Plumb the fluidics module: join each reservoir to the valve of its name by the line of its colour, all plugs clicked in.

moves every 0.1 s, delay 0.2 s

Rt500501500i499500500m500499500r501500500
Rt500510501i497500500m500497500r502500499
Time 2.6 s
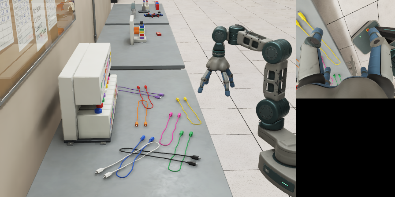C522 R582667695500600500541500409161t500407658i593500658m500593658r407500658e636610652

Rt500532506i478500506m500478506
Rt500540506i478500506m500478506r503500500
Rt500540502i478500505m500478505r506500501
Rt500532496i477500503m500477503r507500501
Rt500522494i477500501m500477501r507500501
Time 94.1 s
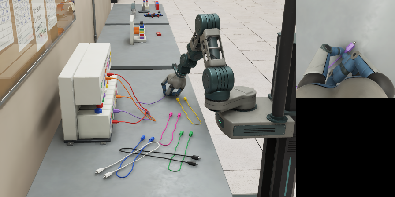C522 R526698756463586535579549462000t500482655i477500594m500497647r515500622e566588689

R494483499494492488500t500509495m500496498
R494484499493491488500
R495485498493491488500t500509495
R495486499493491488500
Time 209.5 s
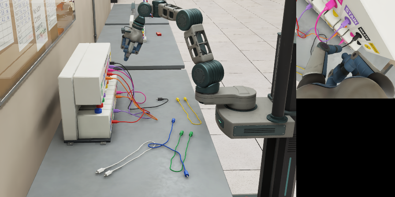C522 R475638739463593494491502600006t500472657i477500594m500497647r516500622e549583701

R551514506488497493500
R547526505487497493500e517497526
R539538505488497493500e512498519
R532545504489497493500
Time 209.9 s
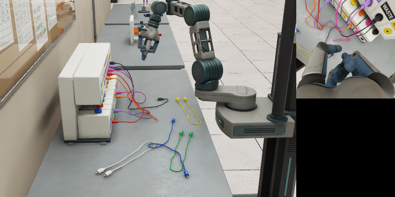C522 R497643741472594479489519598006t500472657i477500594m500497647r516500622e558580710

R527548503489498493500
R525549503490498493500
R526549504490498493500
R525548503490498494500
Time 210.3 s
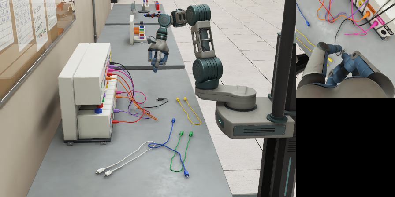C522 R510663742481591463488536593006t500472657i477500594m500497647r516500622e558583717

R522546503492498494500
R518542502494498495500
R510531500497499497500
R503520501
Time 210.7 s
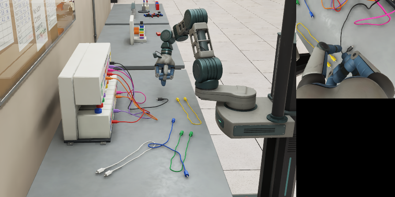C522 R520683743489586450488549586006t500472657i477500594m500497647r516500622e556590727

R500510501
R499504500
hold
R500500500
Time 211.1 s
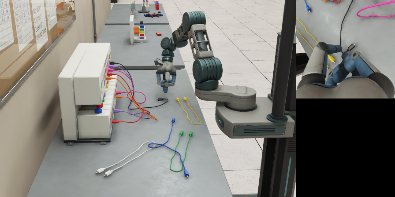C522 R521689743490586449489550586006t500472657i477500594m500497647r516500622e555592728

R500500500
hold
R500501500i500500503r503500495
R500505500
R500510500500499500500
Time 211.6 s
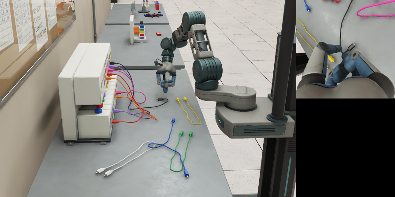C522 R521689743490586450489549586006t500472657i477500594m500497647r516500622e555592728

R500515500
R500519500500499500500r503500495
R500518500
R500514501
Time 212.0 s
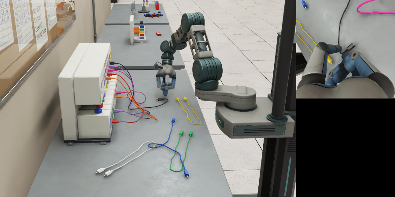C522 R521695743491586449488550586006t500472657i477500594m500497647r516500623e553594730

R500509500
R500506500
hold
hold
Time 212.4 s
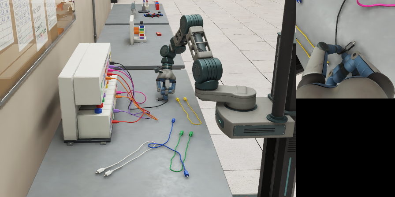C522 R521700743491586449488550586006t500472657i477500594m500497647r516500623e552596732

Rm500500501
hold
Rt500504501
hold
Rt500510496
Rt500511496
Rt500510496m500500499
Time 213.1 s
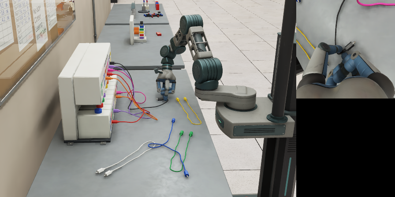C522 R521700743491586449488549586002t500475658i477500594m500496647r516500623e552596732

Rt500510495
R500501500t500510495
hold
Rm500497499
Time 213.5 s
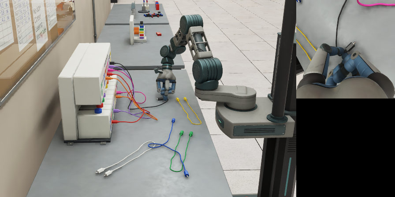C522 R521700743491586449488549586000t500482655i477500594m500497647r516500623e552596732

Rm500497500
hold
hold
R499496500501500500500
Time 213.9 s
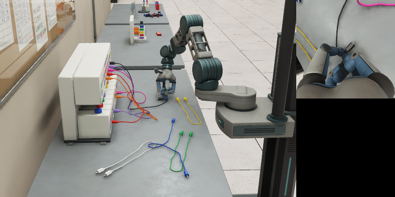C522 R521700743491586449488550586000t500482655i477500594m500497647r516500623e552596732

R499491500502500500500
R498486499505501499500m500499499
R497483500509502497500t500509495m500498498
R496483500512503496500
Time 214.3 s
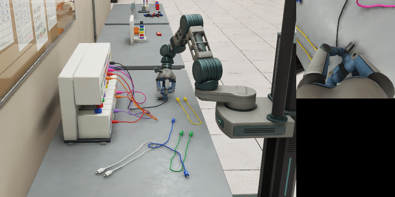C522 R520697743491587451488548587000t500482655i477500594m500497647r516500623e553594728

R495484499513503496500t500509495m500497498
R495485499513503497500t500509495m500496497
R495486500513503497500m500496498
R496488500511502497500
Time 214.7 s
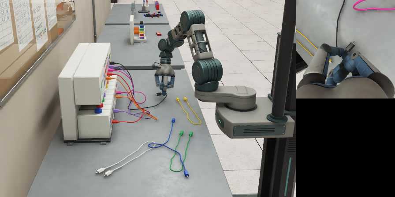C522 R519691743494594468494532595000t500482655i477500594m500497647r516500623e552586713

R497491499507501498500
R498496500504501499500
R499499501
hold
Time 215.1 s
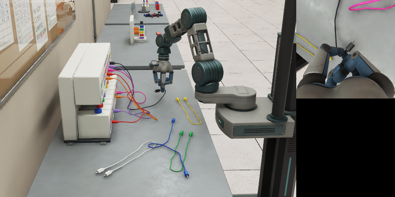C522 R517686744496598481498519598000t500483655i477500594m500497647r516500623e552584705

hold
R503499504501500501500i499500504m500498499r507500488
R506497510502500503500m500497500
R511493518503501506500m500496499
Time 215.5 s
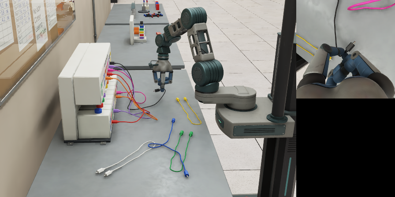C522 R517686744496598482498518598000t500482655i477500594m500497647r516500623e552583705

R512489523505502509500t500510495m500495499
R503488522506503511500
R490488517506503512500m500496498
R474490508506503512500m500496497
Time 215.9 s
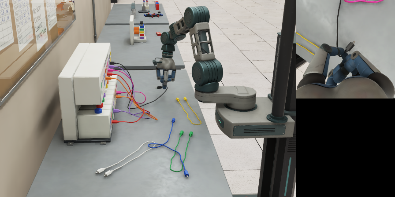C522 R521683752486598488499512599000t500482655i477500594m500497648r516500622e558581705

R461492502507503512500m500496495
R453497498505502510500m500495495
R450501498503501507500m500494494
R449506499502501504500m500492494e479512504
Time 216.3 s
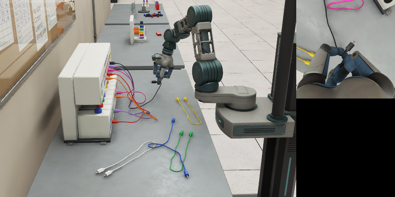C522 R508679756469595498502502600000t500483655i477500594m500498647r516500622e557582703

R450510498m500491493
R454512497m500491494
R459514499
R466517499
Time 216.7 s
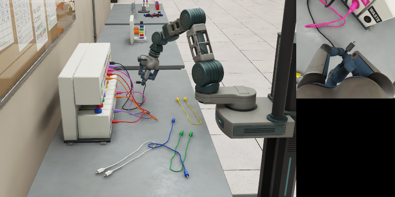C522 R486682755465594500502501600000t500483654i477500594m500498647r516500622e547587707

R473518498
R481513499
R487507500
R493502500
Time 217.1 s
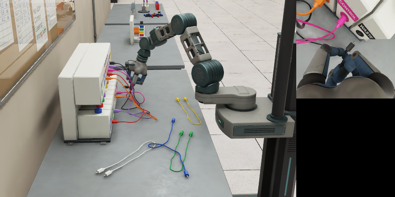C522 R473689755465594500503501600000t500483655i477500594m500498647r516500622e539593711

R496501500
hold
hold
hold
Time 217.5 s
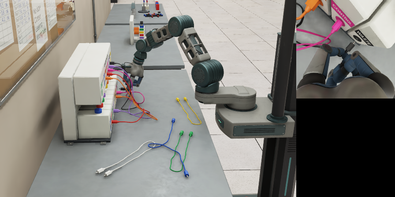C522 R470690755465594500503501600000t500483655i477500594m500498647r516500622e537594711

R498499499500500499500
R495498499500500498500
R493498500501500498500
R493499500
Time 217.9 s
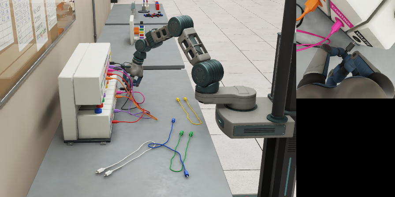C522 R469689755466594500503500600000t500483655i477500594m500498647r516500622e537594711

R494499499500500500500
R494498499500500502500
R494497499500500504500
R493497498500499506500
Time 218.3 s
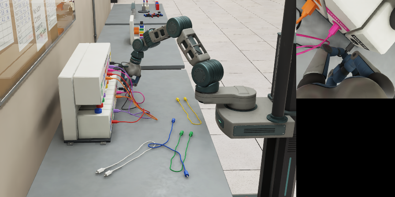C522 R467689755466594501503500600000t500483655i477500594m500498647r516500622e536595711

R491497497
R490498496m500497499
Rm500495498
Rm500494498
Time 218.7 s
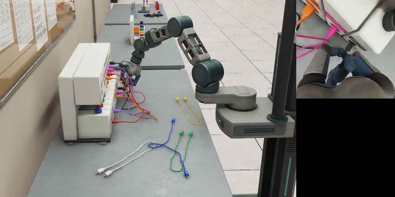C522 R465688755462592501503500600000t500483655i477500594m500498647r516500622e536595711

hold
Rm500494498
Rm500493498
R495500497
R497500497
R499500497
